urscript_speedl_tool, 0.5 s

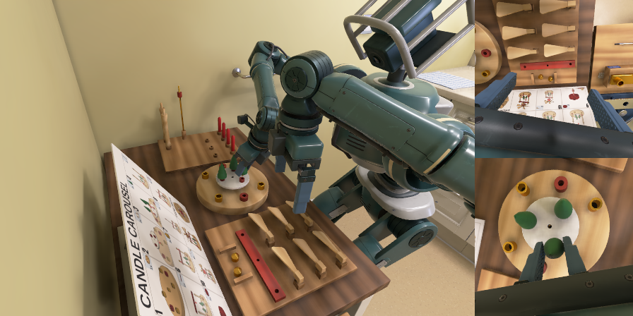R 28 488 672, -31 92 24, 63 0 78, 29. L 105 325 400, 0 100 0, 15 -1 -99, 110. Base. Camera 1388, 1 55 83, 100 -2 0

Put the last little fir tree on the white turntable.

speedl(in_tool([-0.006, -0.004, 0.013, 0.00, 0.00, 0.00]), a=5) # right
rq_move(202) # right
speedl(in_tool([0.000, 0.000, 0.000, 0.00, 0.00, 0.00]), a=5) # left
rq_move(0) # left
set_base([0.000, 0.000, 0.000])
